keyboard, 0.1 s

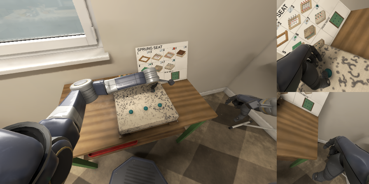R 464 446 253, -1 100 0, 13 0 99, 54, tips 15 0 124, 15 94 125, 6 44 75, -10 41 66, -21 39 59. L 105 512 468, 1 100 5, -29 5 -96, 19, tips 17 -23 107, 17 -71 108, 6 -44 73, -10 -40 63, -22 -39 58. Base. Head 11 50. Camera 611, 0 77 64, 100 0 0

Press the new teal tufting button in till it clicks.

R> x1 L> f3 w2 x1 ring 0 0 2
